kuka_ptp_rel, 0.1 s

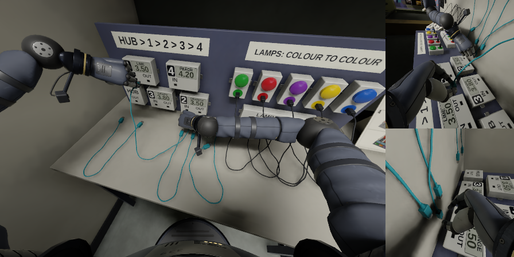R joints 76 26 -94 107 21 -55 11, 585 13 860, 72 -20 -67, 27 96 0, 18, tips 15 24 124, 15 70 125, 6 43 74, -10 41 66, -21 39 59. L joints 88 65 -70 100 118 -56 -91, 580 225 1070, 72 -19 -67, 26 97 0, 3, tips 18 -34 124, 16 -60 126, 6 -45 63, -10 -43 56, -22 -42 51. Torso joints 613. Base. Head 0 48. Camera 129 0 1323, 67 0 -74, 0 -100 0

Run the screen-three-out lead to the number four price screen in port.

R: PTP_REL {A1 -0.94, A2 -0.39, A3 -0.08, A4 -0.64, A5 -1.21, A6 -0.24, A7 0.65}
R: GRIP(12.8)
R: SET_thumb({thumb_x 0.0, thumb_y 1.0, thumb_z 0.0})
R: SET_index({index_x 0.0, index_y -1.0, index_z 0.0})
L: PTP_REL {A1 0.03, A2 0.03, A3 0.00, A4 0.08, A5 -0.03, A6 0.01, A7 0.06}
L: GRIP(0.0)
